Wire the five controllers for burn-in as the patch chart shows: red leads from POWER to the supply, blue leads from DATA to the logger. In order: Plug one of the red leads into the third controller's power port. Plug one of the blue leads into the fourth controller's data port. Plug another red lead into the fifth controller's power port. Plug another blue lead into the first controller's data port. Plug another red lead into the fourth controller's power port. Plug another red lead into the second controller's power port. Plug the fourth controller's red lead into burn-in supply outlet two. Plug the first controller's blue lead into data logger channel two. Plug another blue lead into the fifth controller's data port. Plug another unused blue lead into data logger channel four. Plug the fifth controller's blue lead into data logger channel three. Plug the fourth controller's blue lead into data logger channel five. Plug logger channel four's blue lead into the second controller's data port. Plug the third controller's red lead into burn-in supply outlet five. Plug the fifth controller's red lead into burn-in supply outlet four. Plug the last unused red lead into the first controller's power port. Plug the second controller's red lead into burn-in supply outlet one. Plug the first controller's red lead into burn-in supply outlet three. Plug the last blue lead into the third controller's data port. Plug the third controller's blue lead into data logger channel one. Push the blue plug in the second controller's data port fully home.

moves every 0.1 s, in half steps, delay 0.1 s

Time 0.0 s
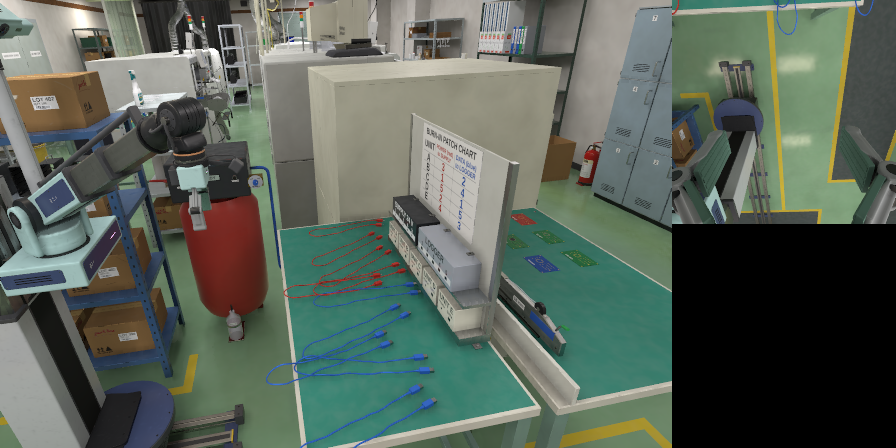C526 R422593451500600500519500402096e402546462

hold
B504500500
B513500500
B527500500
B540500500
B551500499
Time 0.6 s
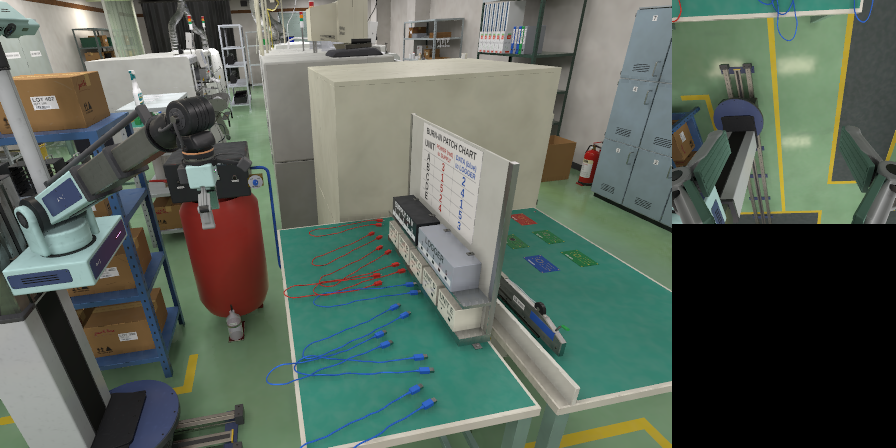C526 R429592453500600500519500402096e407546463

B559500499
B564500499
B565500500
B564501500
B560501500
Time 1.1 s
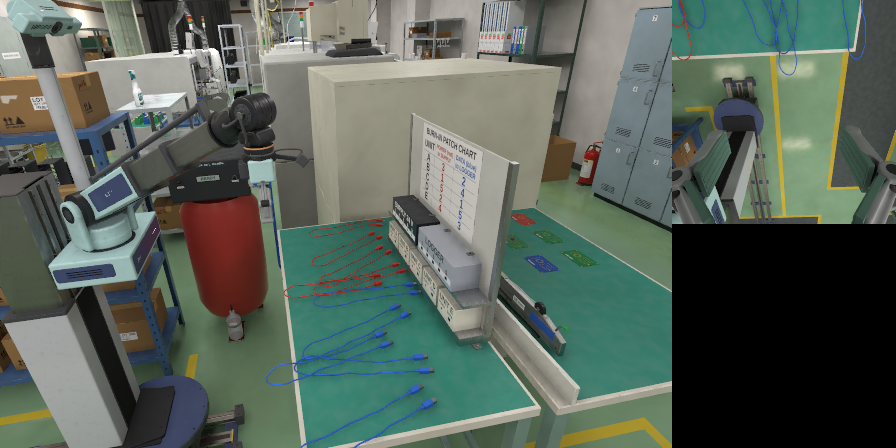C526 R460593458500600500518500402096e437546468

B552500499
B542500499
B530500500
B517500500
hold
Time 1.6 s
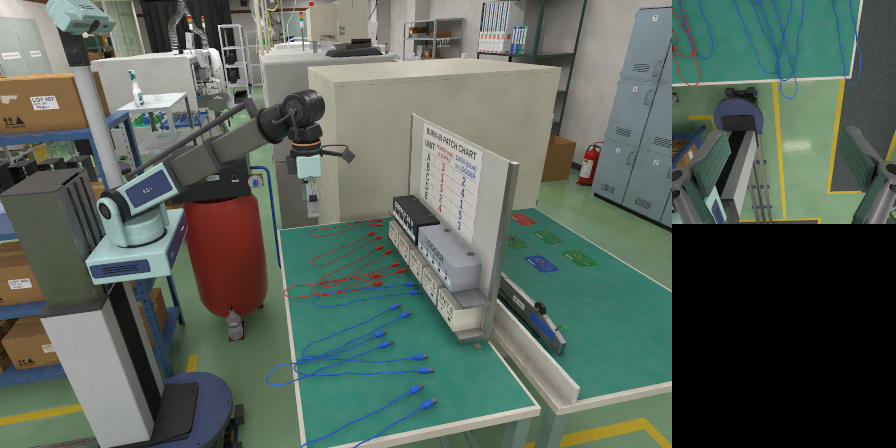C526 R484593463500600500518500402096e463546473

hold
hold
hold
hold
hold
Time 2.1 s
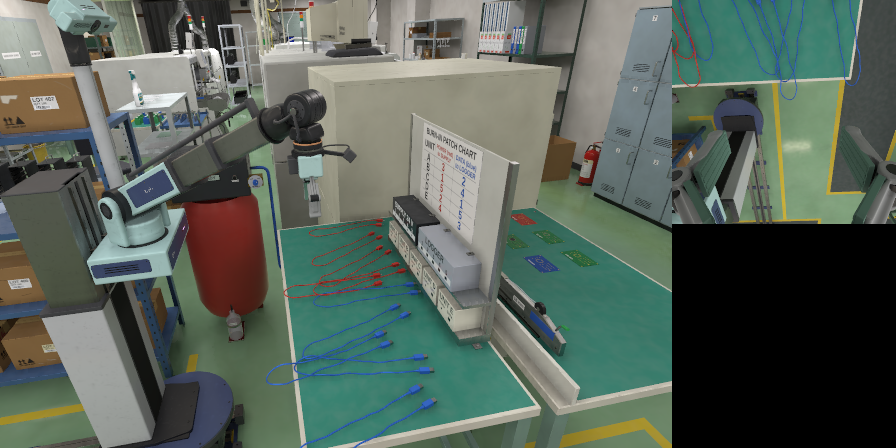C526 R483593462500600500518500402096e463546473

R508522521501498497460
R518546542502496495460
R528574566504494489460
R533590582505494487460
R538600591504494485460
R540606596506492484472
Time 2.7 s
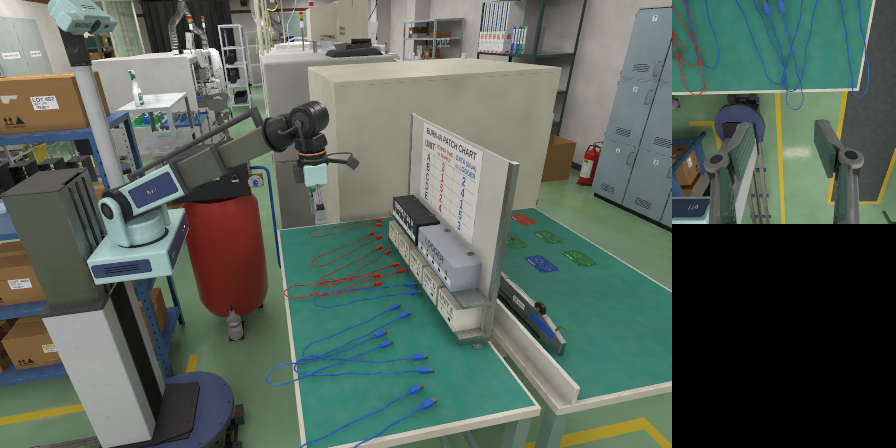C526 R487604472505600502521501402045e463558482

R540606596506492484500
R538606597506492484500
R538606597506492484500
R538606597506492484500
R540606596506492484500
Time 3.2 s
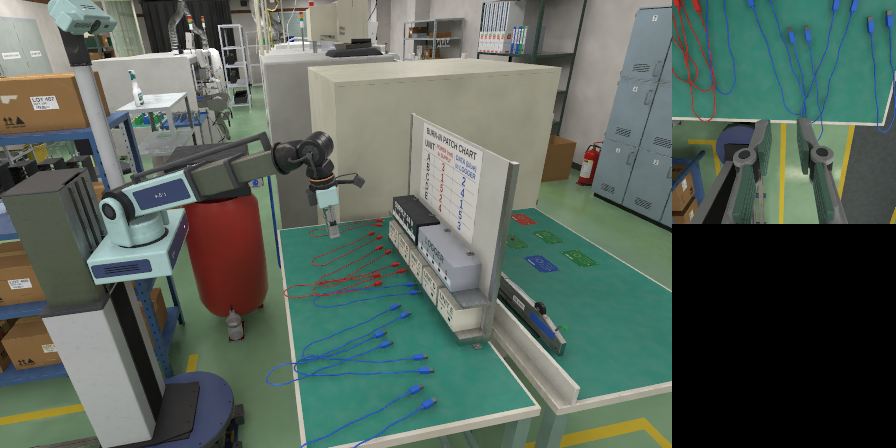C526 R494622489514599505526501403024e464573494

R540606596506492484500
R540606596506492484500
R539606599506492484500
R538606597506492484500
R538606597506492484500
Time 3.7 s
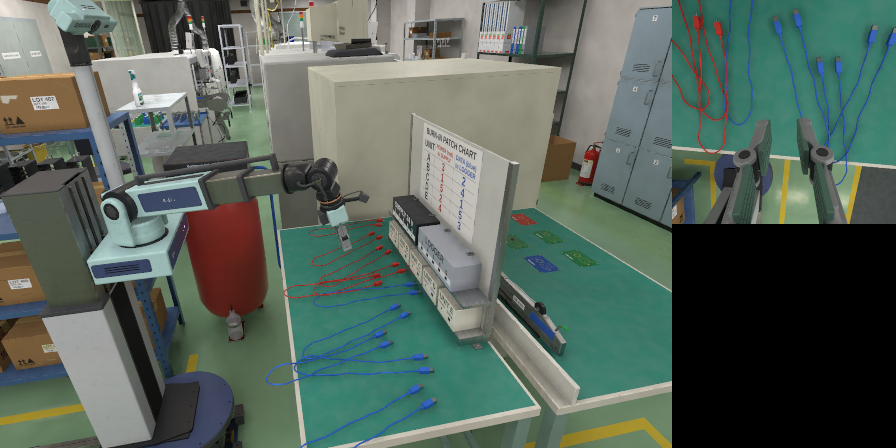C526 R502643507523597509531502405024e465592508

R538606597506492484500
R540606596504492485500
R538606597504492485500
R538606597506492484500
R538604597506492484500
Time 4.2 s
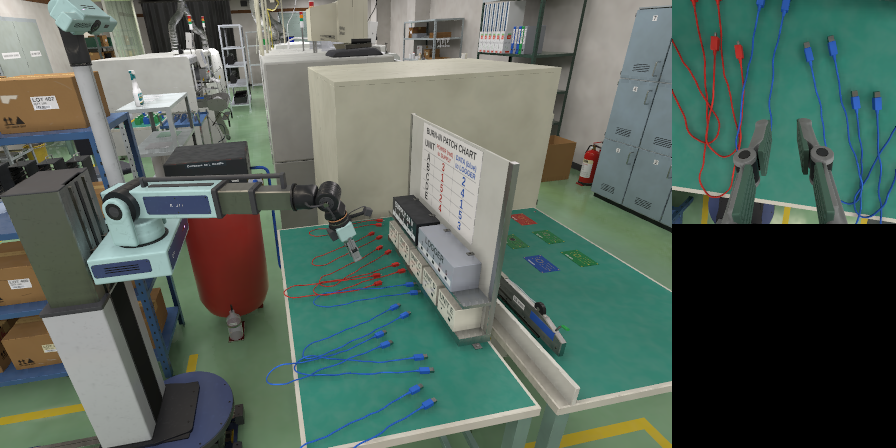C526 R509663526532594514536501407024e466611522

R538604597506492484500
R540604596506492484500
R539604594506492484500
R534594584505494487500
R528578571504494489500
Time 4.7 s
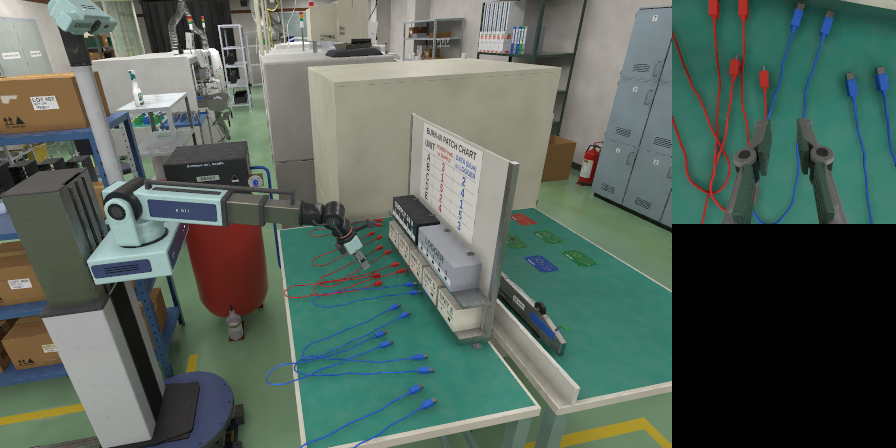C526 R517684545541589519541500409024e469630535

R517552548
R510528526
hold
hold
hold
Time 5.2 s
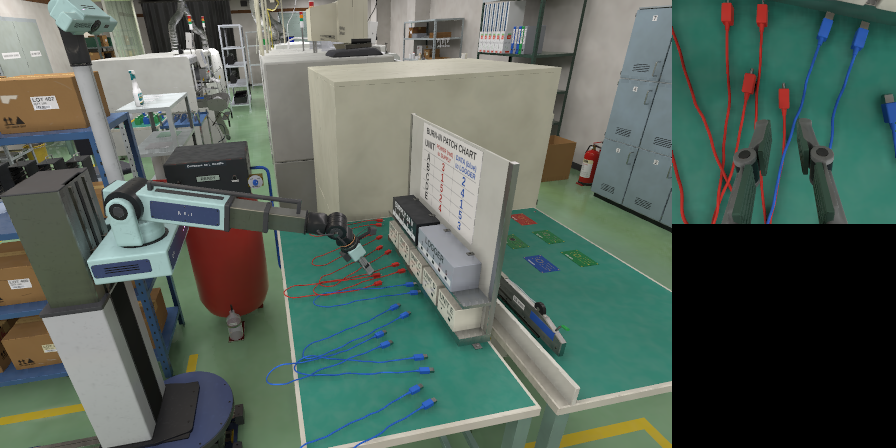C526 R520694554545587521543500410024e470640542

hold
R512522505502502499500
R523544511502504499500
R537568516
R542578517499504498500
R539572516499504498500
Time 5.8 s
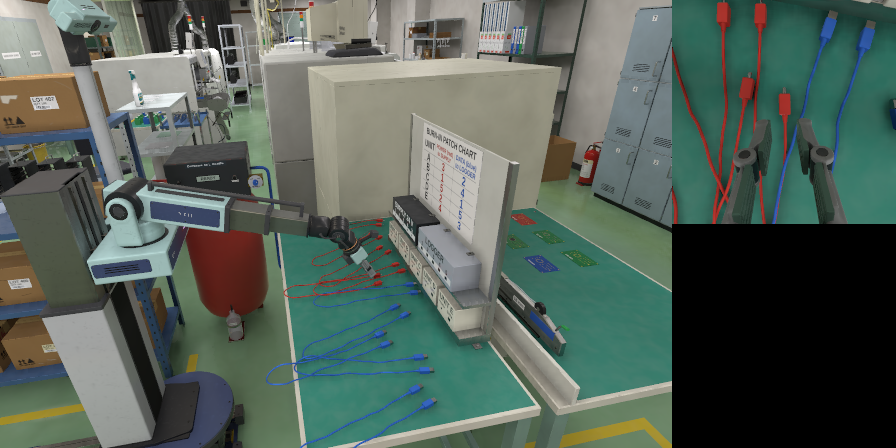C526 R524701556545586522542500409024e475647544

R532562516
R523544511
R514528506
R506514504
hold
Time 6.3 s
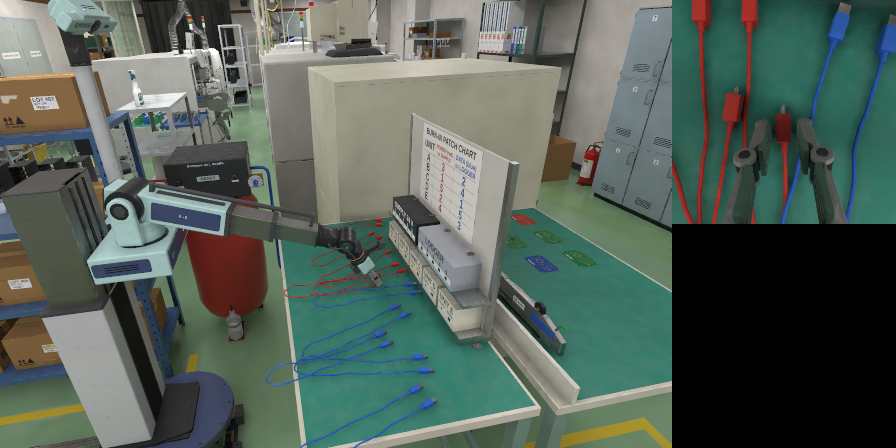C526 R529711558546586521541500409024e479655546

hold
R500500500500500500476
hold
hold
hold
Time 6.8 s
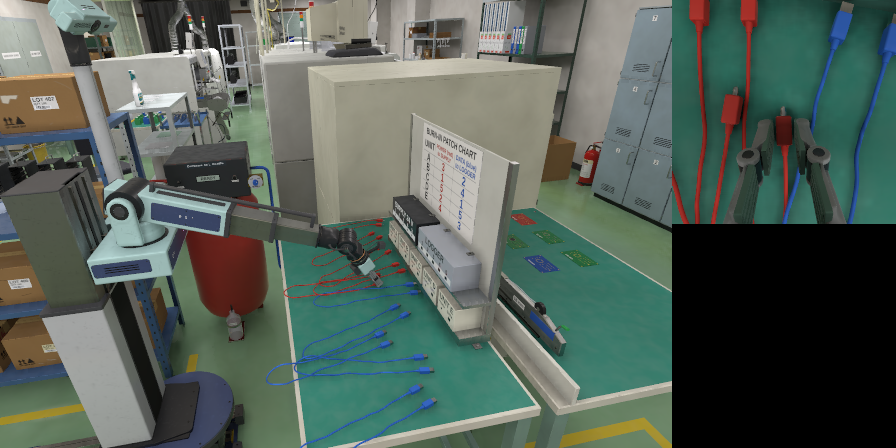C526 R529711558546586521541500409014e479655546

hold
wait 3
R483482493
R469462486
R473440486500504500500
R496430495500508500500
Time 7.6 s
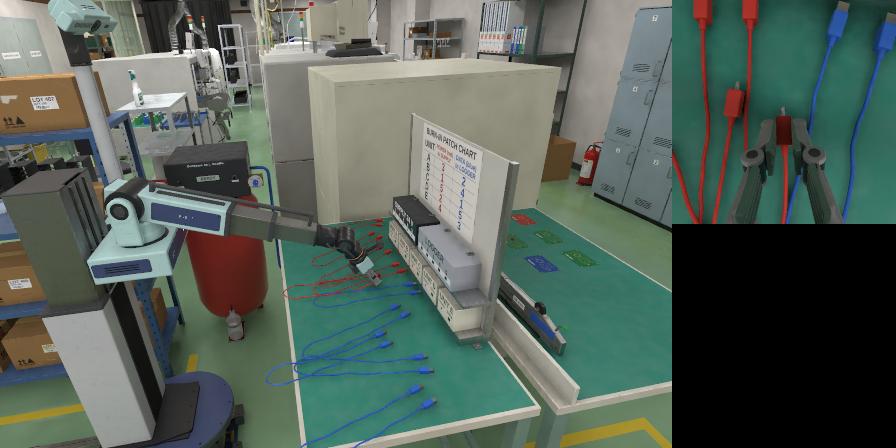C526 R527708557546586520541500409014e477654545

R539446512501516502500
R580466528501522502500
R607484537501526502500
R618492540500528500500
R608496539500524500500
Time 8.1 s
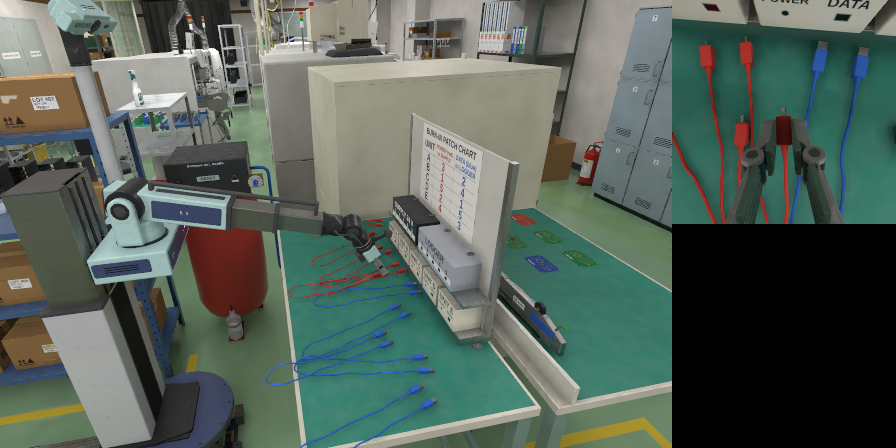C526 R537700560548587515530500404014e483646549

R589498532500520500500
R559500520500514500500
R532498511
hold
hold
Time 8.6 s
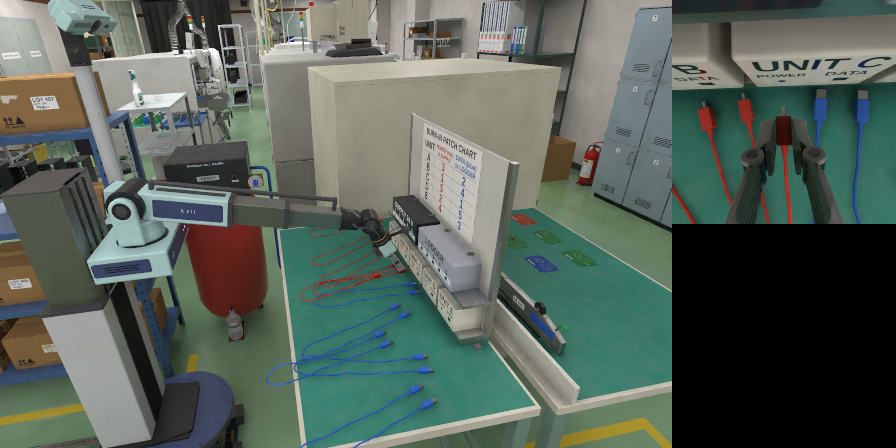C526 R551699565549587510519500402014e499645558

hold
hold
R515500504498496496500
R529500506498494492500
R537500508
R538500506
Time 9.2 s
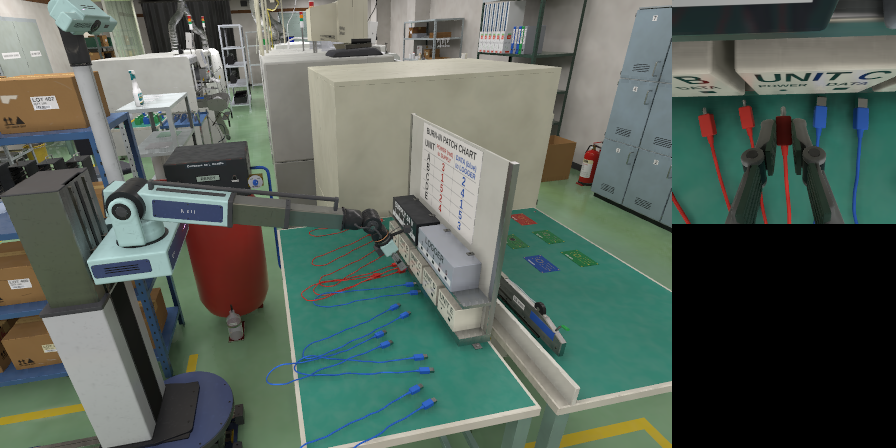C526 R554699566551586510520499402014e500646558

R534498506
R531498505
R532502507
R530502507
R528502507
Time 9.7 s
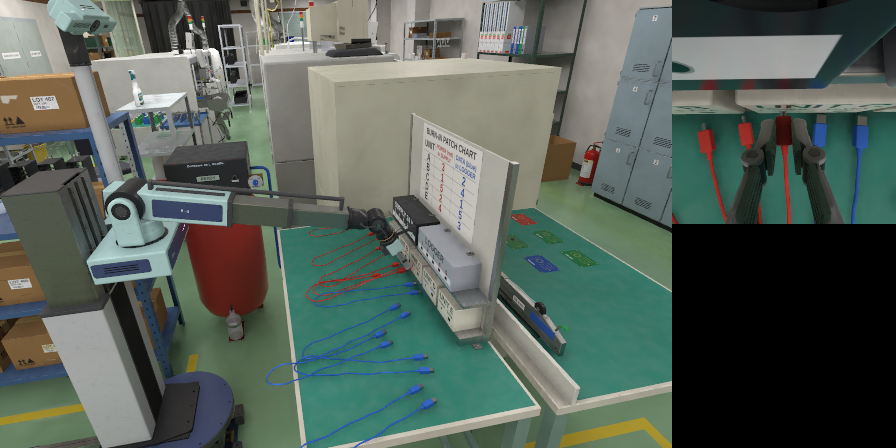C526 R558699567550586510521499402014e505646559

R521502506
R510502502
R501502502
R500502500
hold
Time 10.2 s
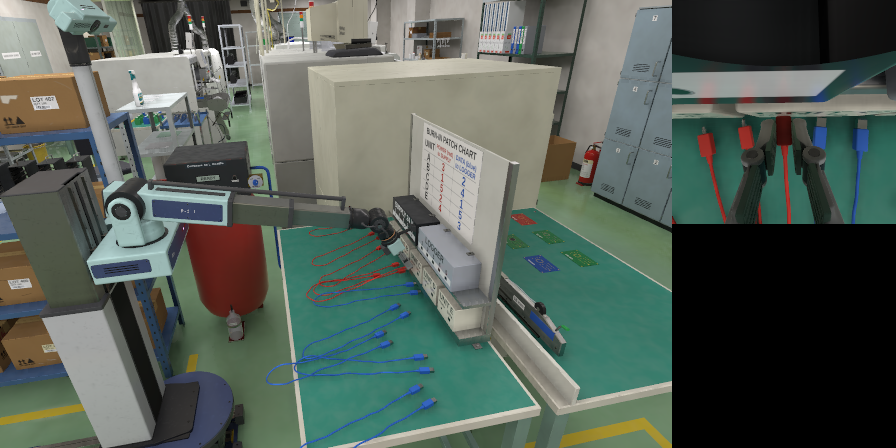C526 R559699567551586510521499402014e506646559

hold
R501502502500498500510
hold
hold
hold
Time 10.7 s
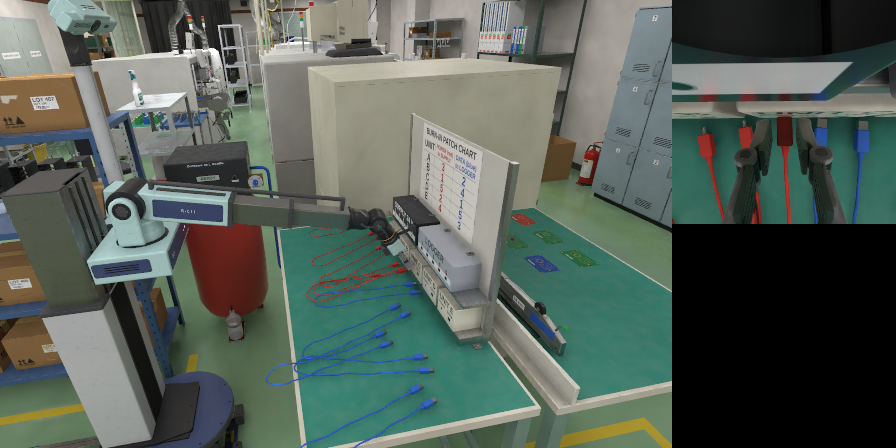C526 R559699567551585510521499402024e506646559

R491486495
R476464487
R462452463500496500500
R454458429500488500500
R455478395501482502500
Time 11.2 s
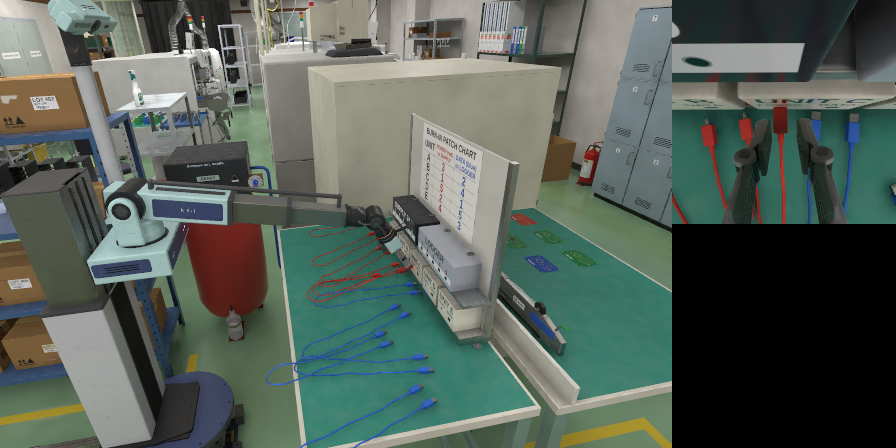C526 R556694564551585511522499403024e503643557

R459492375501478502500
R461500365501476502500
R462502363501474502500
R461504361499474503500
R463506360499474503500
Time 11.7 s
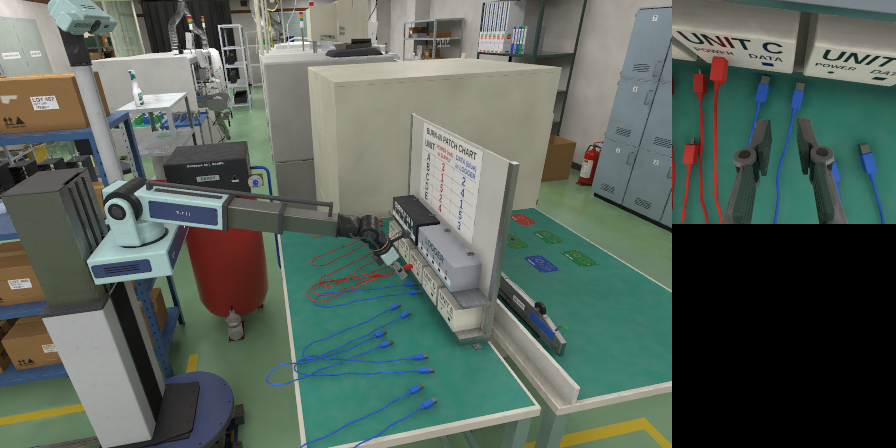C526 R547693538548586519538499408024e496640529

R463506360499474503500
R464506362499476503500
R465504370501476502500
R469504386500480500500
R476502414500484500500
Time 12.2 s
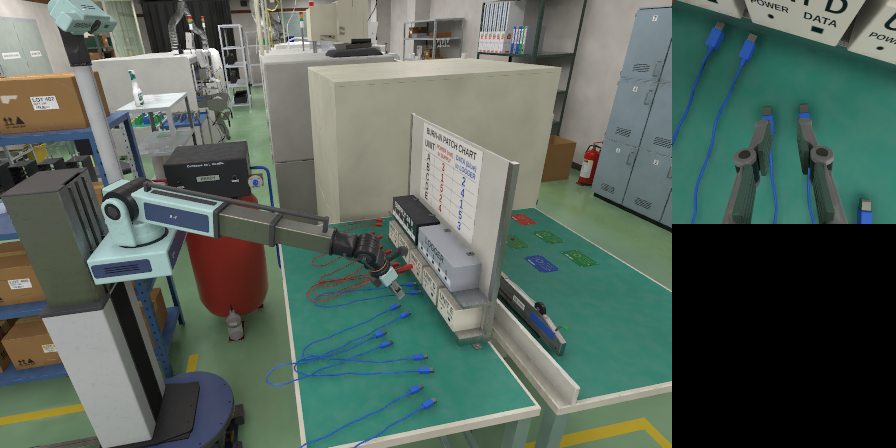C526 R541694514543586526552500414024e493641507

R484502450
hold
hold
R500500496
hold
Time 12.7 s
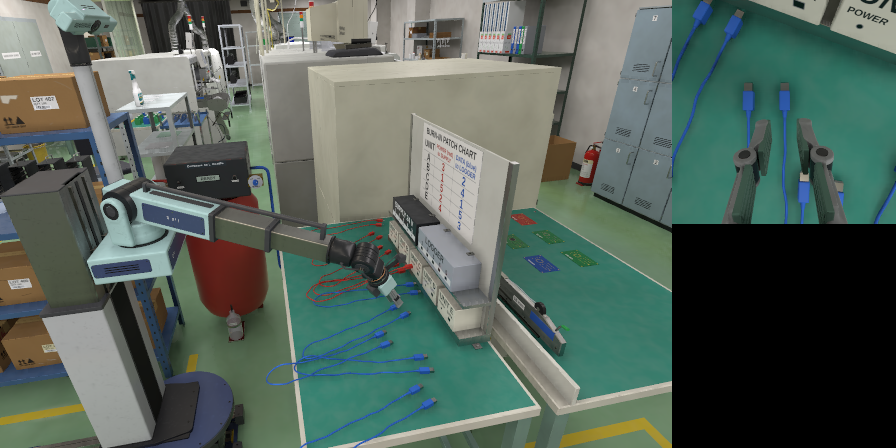C526 R539694506542586528556500417024e491641496

hold
R500500500
R501504502
R511524508500502500500
R521546516500504500500
R531568523499506503500
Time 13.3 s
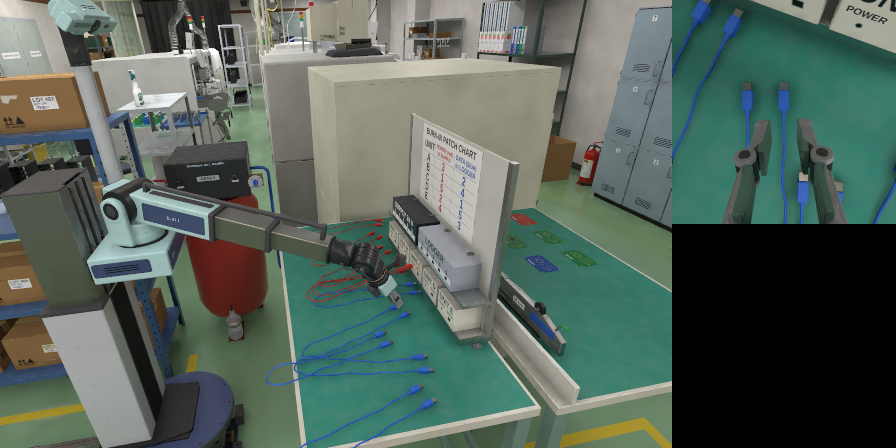C526 R539695506542586528556500417024e492641496

R536578525
R536574523
R530566521500502500500
R522546514
R513528509
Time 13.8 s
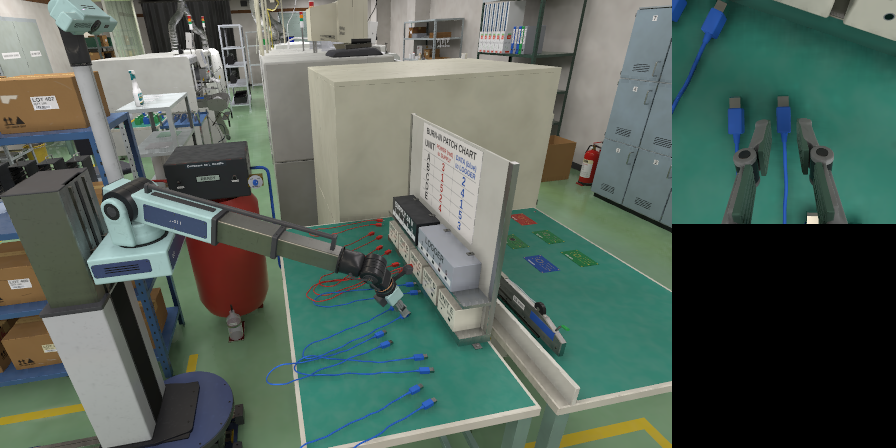C526 R546709510542587527554500416024e499655501

hold
hold
hold
R500500500500500500476
hold
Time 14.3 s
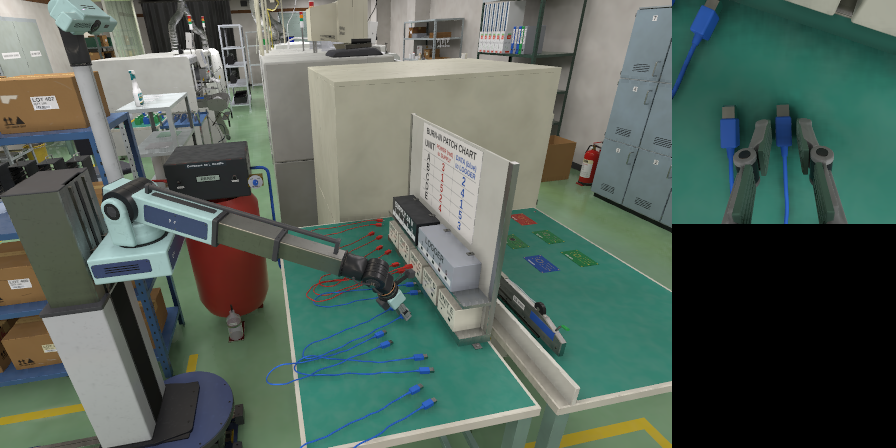C526 R547711511542587527554500416024e500656501

hold
hold
hold
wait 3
R494474496500504500500
R491450495500508500500
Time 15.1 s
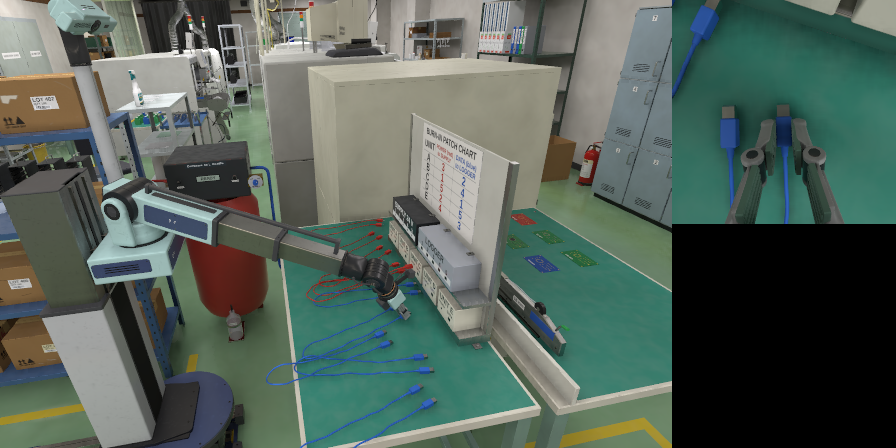C526 R547711511542587527554500416014e500656501

R505440506500518500500
R526448521500530500500
R548464534500540500500
R558476541499544498500
R560484542499544498500
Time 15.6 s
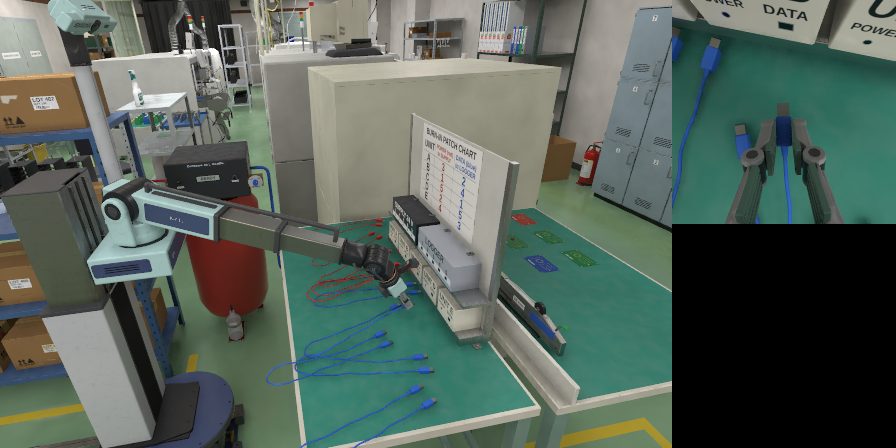C526 R552702514546587518536500407014e501648509

R555488540501540497500
R541490529501530497500
hold
hold
hold
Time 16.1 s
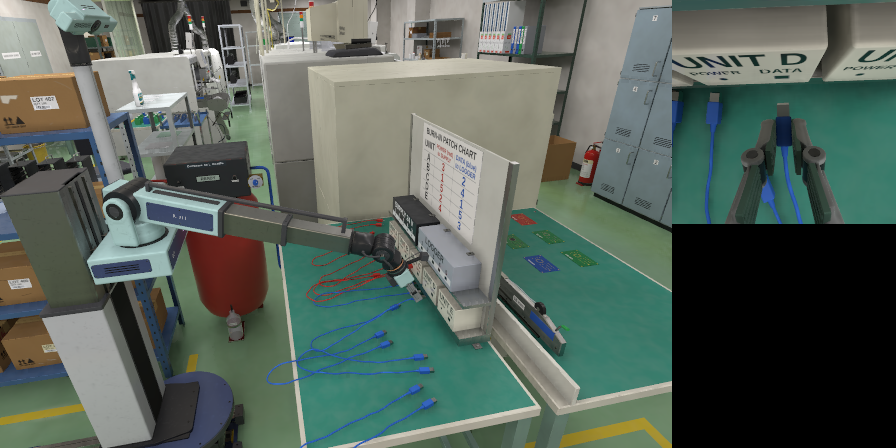C526 R559700520550586509519500402014e506647517

hold
hold
R514498502501498502500
R529496504501496502500
R538496506
R541498507
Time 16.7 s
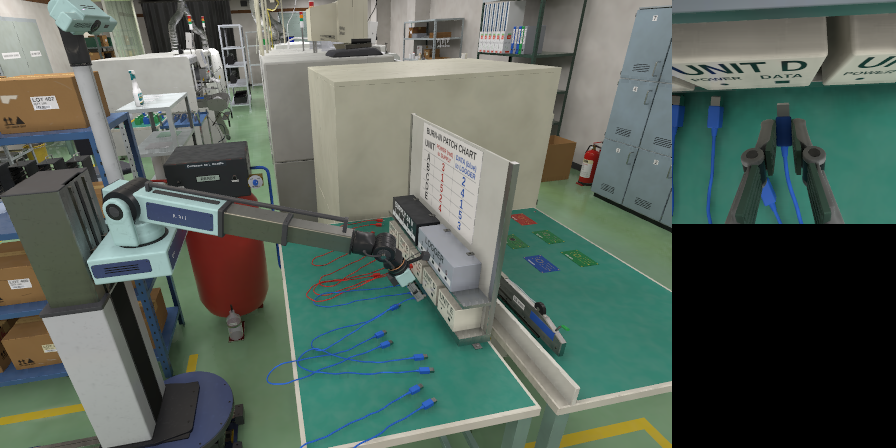C526 R560700520549586510519500402014e508646518

R539498508
R539500508
R534500506
R534502506
R526504503501500497500
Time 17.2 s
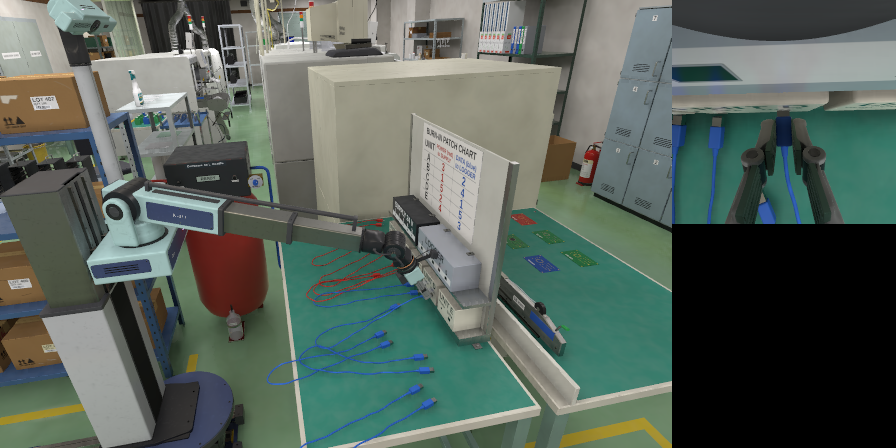C526 R567699521548587510520501402014e515646518

R519504502
R507504501
R499504498
R497504499
hold
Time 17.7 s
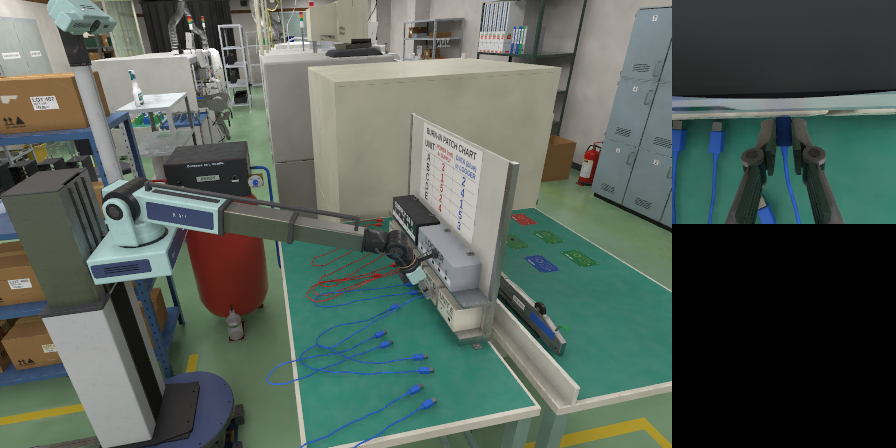C526 R568699521548587510520501402014e516646519

hold
R498502501500498500510
hold
hold
hold
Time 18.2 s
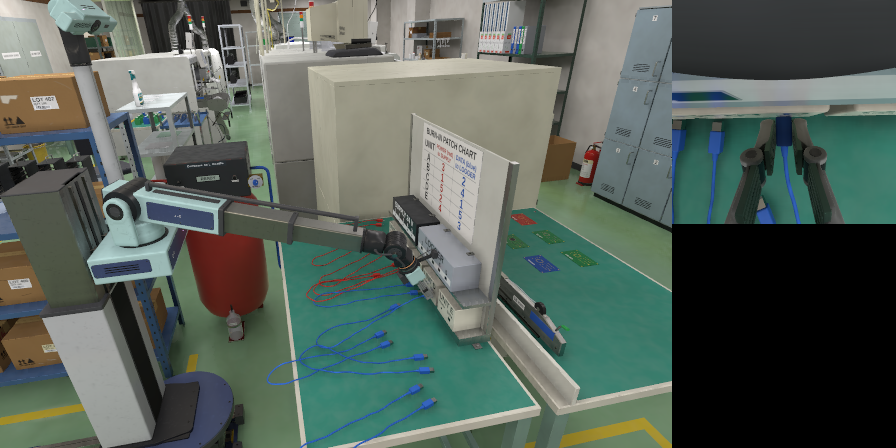C526 R568699521549586511520501402022e515646518

R491486500
R476462505
R461450530500494500500
R453458572500486500500
R453476610500480500500
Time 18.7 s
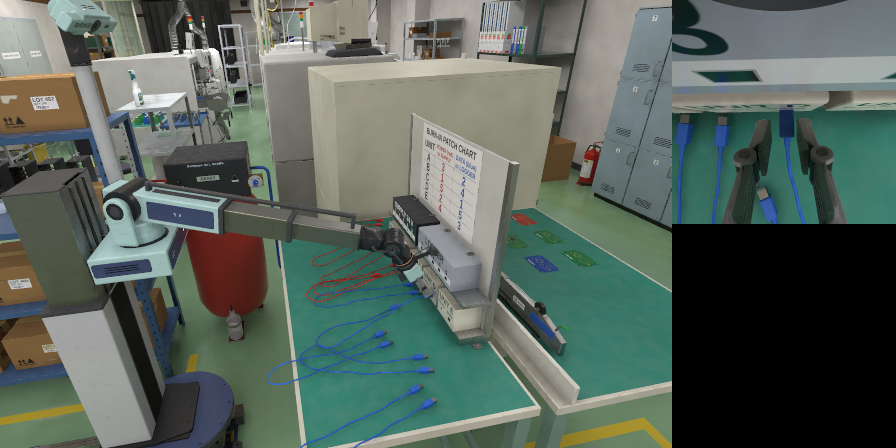C526 R564694523549586512522501402024e511641521

R456492633500476500500
R458498643500474500500
R460502646500472500500
R459504649500472500500
R459504649500472500500
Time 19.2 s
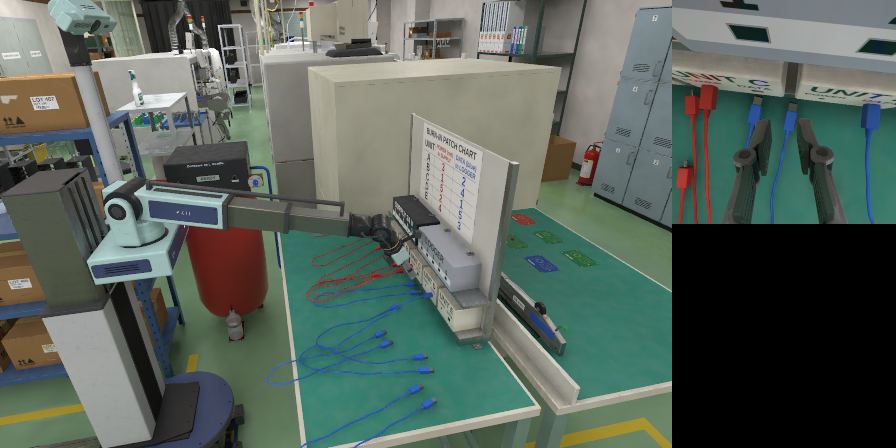C526 R556693546547586518536500407024e505640536

R459504649500472500500
R458504647501472502500
R458504647501472502500
R459504649501472502500
R459504649500472500500
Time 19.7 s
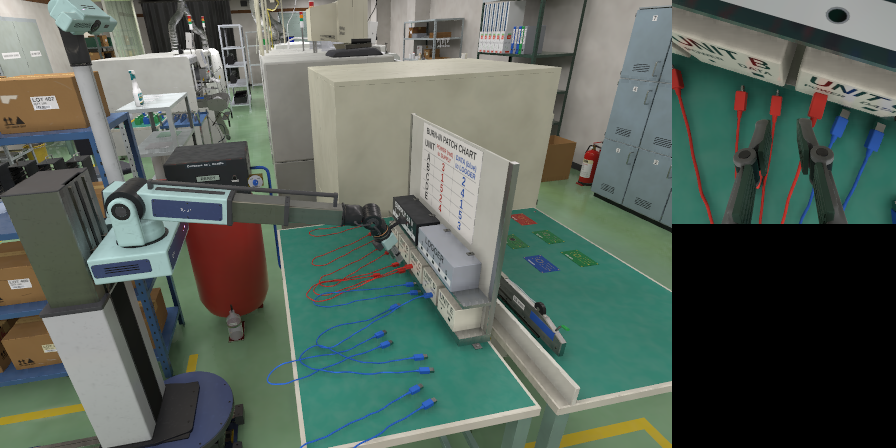C526 R548694577542587527554500416024e499641561

R459504649500474500500
R461502639500474500500
R466502621500478500500
R473502591500482500500
R485502556
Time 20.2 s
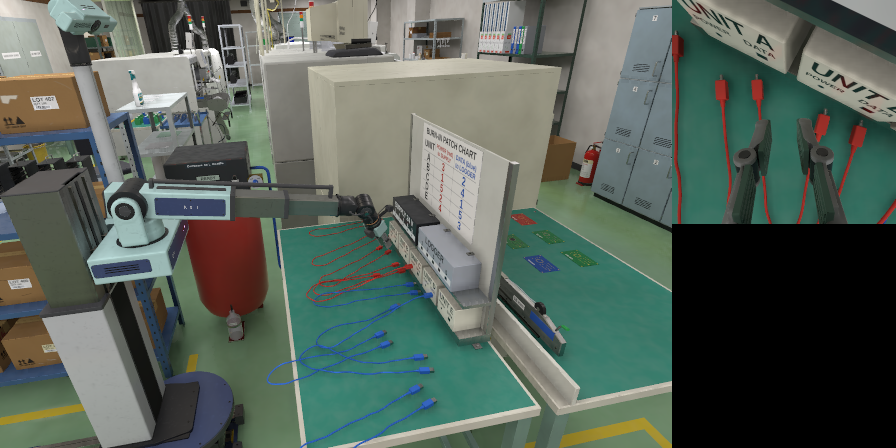C526 R540694604537587533567500426024e495641580

hold
R498500510
hold
hold
hold
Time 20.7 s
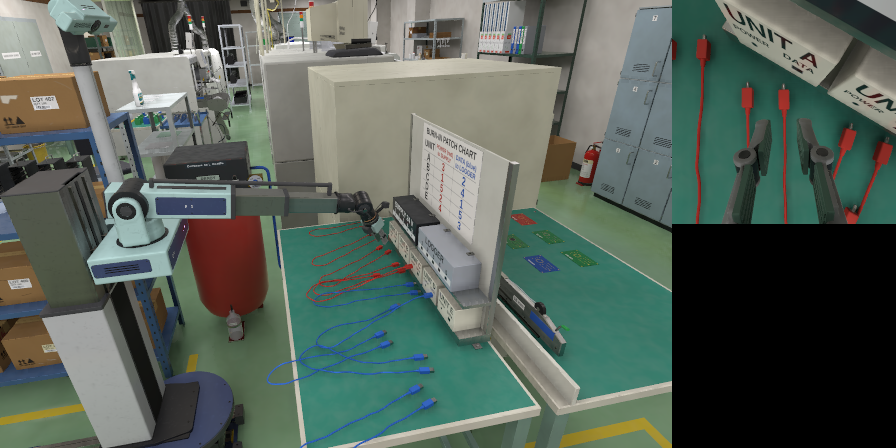C526 R539694609536587535570500428024e494641583

R509522509
R518546518
R528568526502502499500
R532578529
R531572527
R526564525
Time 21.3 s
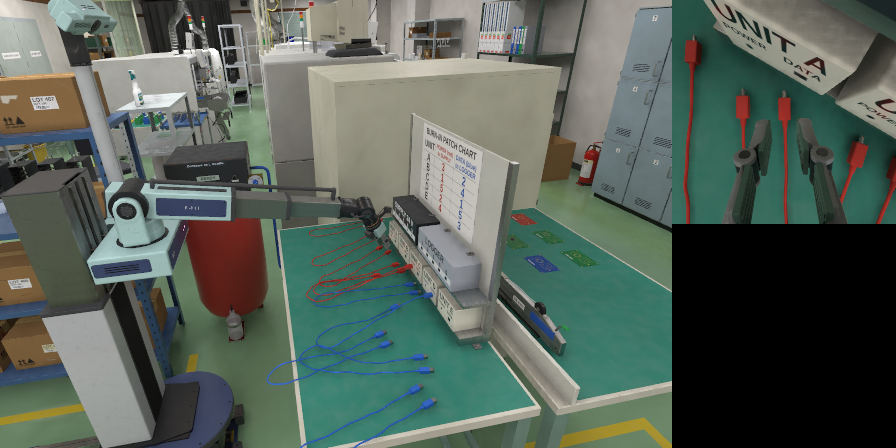C526 R542702612536586535569500428024e498648586

R518544518
R510528511
R504514505
hold
hold
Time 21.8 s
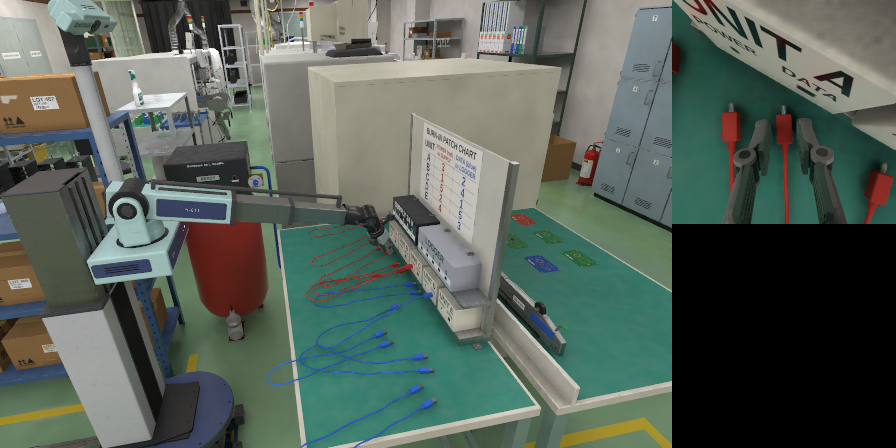C526 R545711615536586535569500428024e501656589

R501500502500500500476
hold
hold
hold
hold
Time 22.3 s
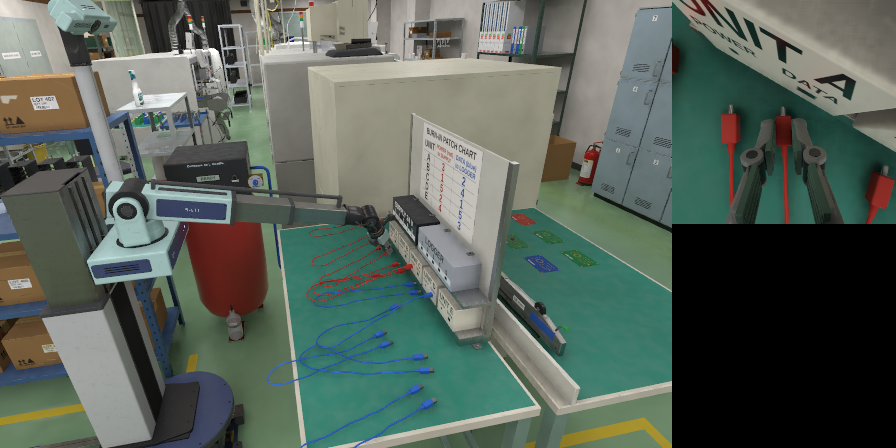C526 R546711615537586535569500428014e502657589

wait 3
R490470485
R483442466500502500500
R481426429500508500500
R485428396500514500500
R494438369500520500500
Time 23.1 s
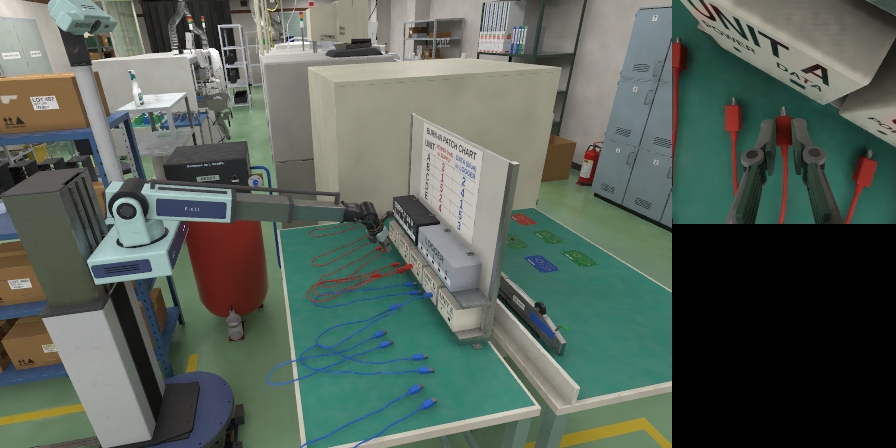C526 R544705611537586535568500427014e499651586

R497446357500522500500
R501452351498524501500
R503456347498524501500
R509464344498524501500
R513474344500524500500
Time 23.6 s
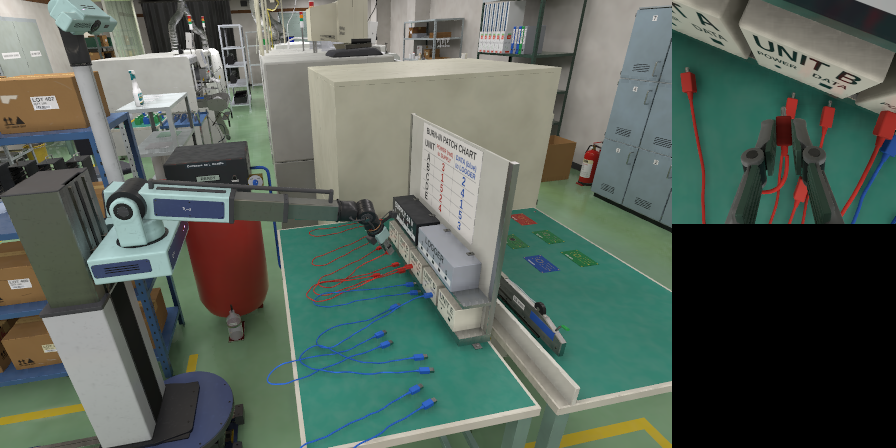C526 R544694585541586529557500418014e496641565

R519484344500524500500
R524490344500524500500
R528496344500524500500
R530498343498526501500
R530500343498526501500
